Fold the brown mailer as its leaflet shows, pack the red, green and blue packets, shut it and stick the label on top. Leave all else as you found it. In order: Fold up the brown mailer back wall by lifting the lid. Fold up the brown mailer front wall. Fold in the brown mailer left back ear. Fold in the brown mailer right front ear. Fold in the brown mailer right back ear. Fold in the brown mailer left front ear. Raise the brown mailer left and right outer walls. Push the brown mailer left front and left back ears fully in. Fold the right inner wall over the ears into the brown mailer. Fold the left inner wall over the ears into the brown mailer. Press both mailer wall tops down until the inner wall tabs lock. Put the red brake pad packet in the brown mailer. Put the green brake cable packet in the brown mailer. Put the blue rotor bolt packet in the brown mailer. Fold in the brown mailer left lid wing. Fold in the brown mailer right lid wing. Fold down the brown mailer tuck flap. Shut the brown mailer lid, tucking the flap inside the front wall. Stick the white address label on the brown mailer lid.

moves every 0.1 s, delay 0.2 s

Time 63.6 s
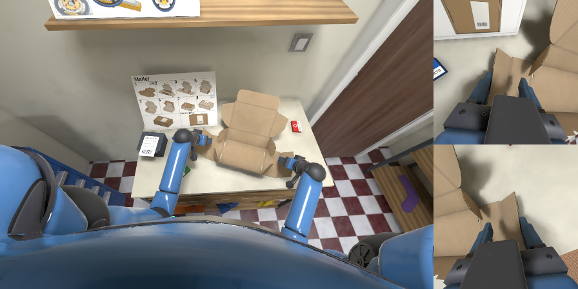C560 R588694337498583556593522471054e556655231 L487694368533582546593478472061e453654262 E508560

R501504500500499501468 L502504499499500500460
R500504499 L502503499500500500470
R500504499500500500500
hold
hold
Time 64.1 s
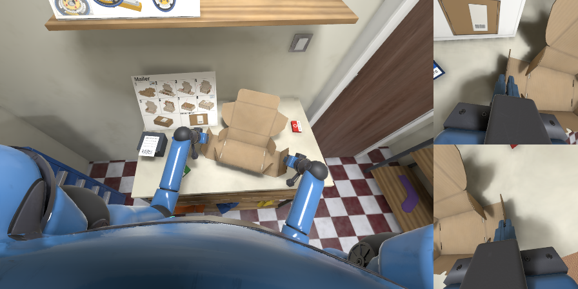C560 R588694338495582557593525472002e556655232 L488694368535582545593476472003e454654263 E508560

hold
R501497502500500499500 L503495502500500501500
R500488506499500497500 L506487504501500503500
R497480506499500496500 L509480502501500504500
R492477504499500496500 L512477498501500504500
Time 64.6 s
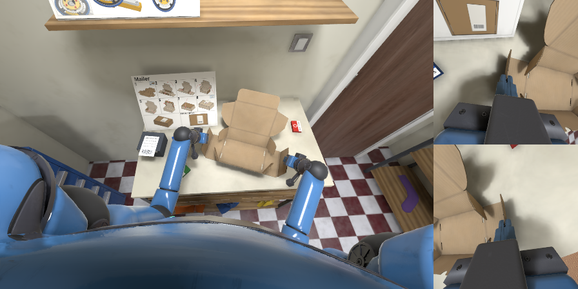C560 R588692338496582557593524471002e557655233 L489692369534582545593477471002e454654264 E508560

R486477503499500496500 L517476494502500505500
R481478504499500495500 L522477492502500506500
R476480506498500494500 L526480491502500507500
R472483508498500493500 L530483490502500507500
R470489509498500492500 L533489490502500508500
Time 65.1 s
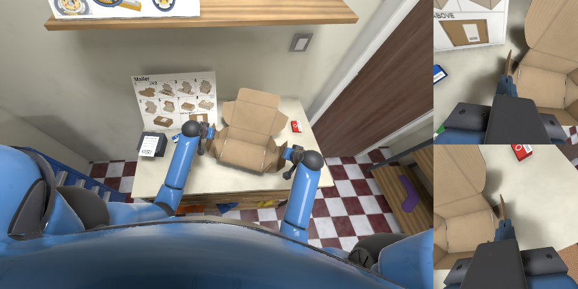C560 R580680341506584554595513470002e558655236 L497680367525584548595488471002e458653266 E508560

R468495510497500491500 L535494490503500509500
R469500510497499491500 L534500490503500510500
R474504508497499492500 L529503491502500509500
R484505505499500496500 L519504494501500505500
R494505501500500500500
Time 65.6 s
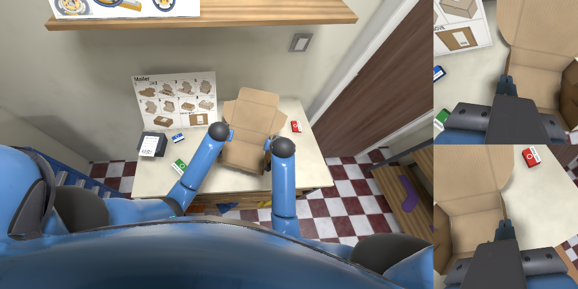C560 R564675347522584549595492471002e558655243 L513675362508584553595509471002e466652270 E508560

R506504498501500504500 L497502500498500496500
R513503495502500506500 L487501503498500493500
R511505496501500505500 L479501506497500492500
R506508498 L474503507497499491528
L473505507497499491500
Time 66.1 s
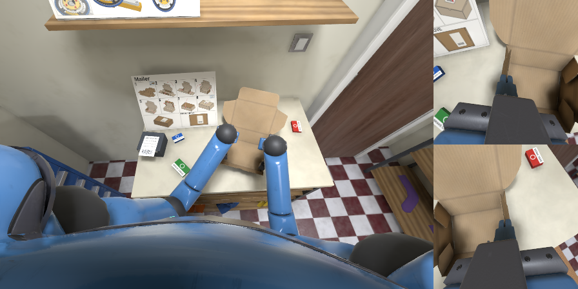C560 R564675347520585549595494471002e558655242 L512675363511584552595506470002e463652269 E508560

L476507507497500491540
L482505505497500492540
L487499504498499494540
L491482503499499496537
L494470501498503500528
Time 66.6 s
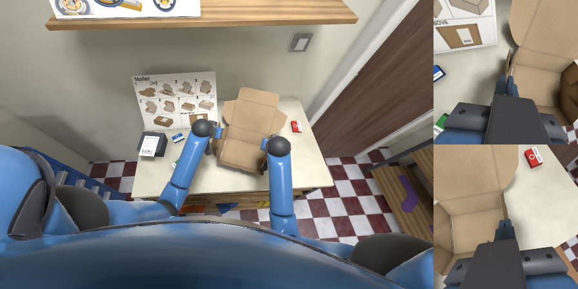C560 R564675347520584550595494471002e558655242 L500676366525584548595489471020e458653267 E508560

L500479495495517514500
L506495489492533527528
L512503490492544527500
L514505494492549520515
L513509495491550516500
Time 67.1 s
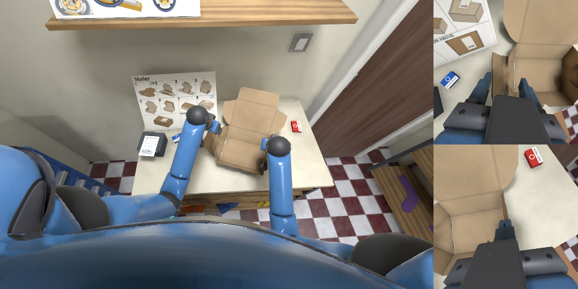C560 R564675347520584550595494471002e558655242 L499668364518593533580506441070e464650279 E508560

L512513496492550515510
L508518498492548514500
L505522499493543513500
L503525499495532509500
L501525499497520506500
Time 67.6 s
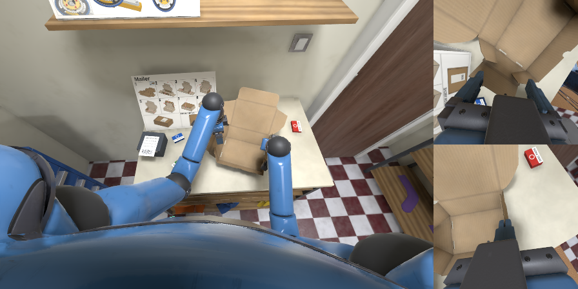C560 R564675347520584550595494471002e558655242 L504675362506600505497506400094e471644291 E508560

L500516499499510503500
hold
L501501500500500500500
hold
L501502499500500498496
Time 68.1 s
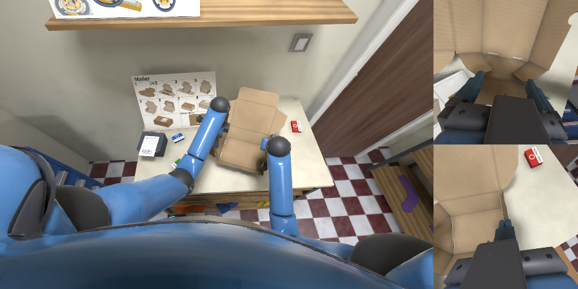C560 R564675347520584550595494471002e558655242 L504683362499600501471500404094e472643291 E508560

L496508496501500488500
L492513493502501478497
L493513493505501480500
L497511497508500487500
L506507506505495494500
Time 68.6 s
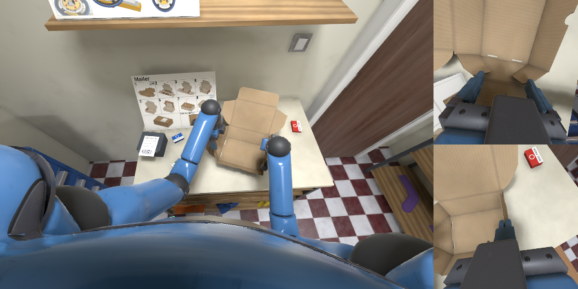C560 R564675347520584550595494471002e558655242 L502686360521598503471509405090e463648283 E508560

L513507513502490499504
L516508516502488500500
L516510514504487499500
L513510512507489499500
L510510510507493500500
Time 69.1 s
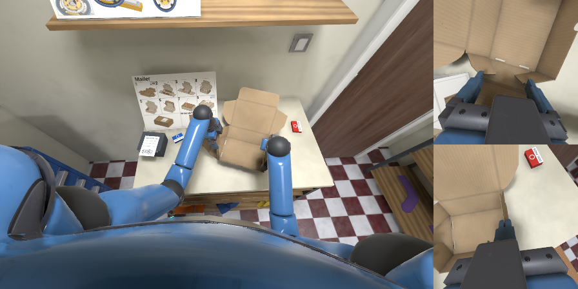C560 R564675347520584550595494471002e558655242 L505687366528595513485518403092e464648283 E508560

L506512506498496501500
L503513502489499502495
L504510497493503502500
L507508490500506501479
L509510487501508500500
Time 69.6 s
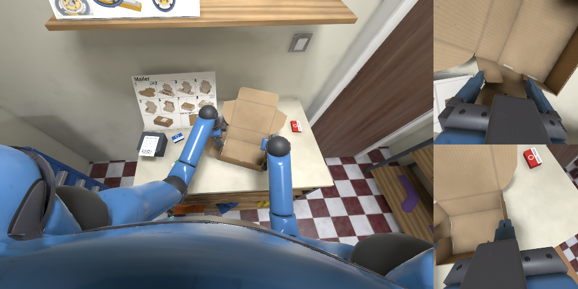C560 R565675347521584549595493471002e558655242 L508690371526596514493516402092e466646288 E508560

L510512488500510500484
L509513489496510501500
L508514491493510501486
L506516492491509502500
L504514495491507503492
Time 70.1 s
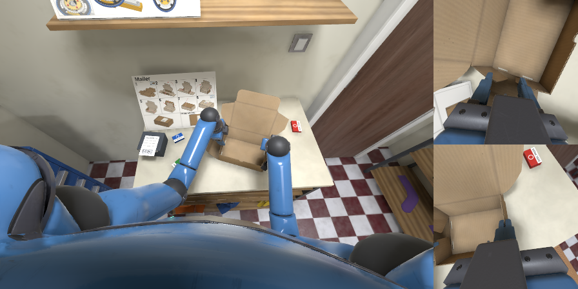C560 R565675347521584550595494470002e558655243 L512690366528595512479519404049e466647286 E508560

L503515494489506504500
L502513496489504504500
L501513498492502503500
L501512499496501502500
hold
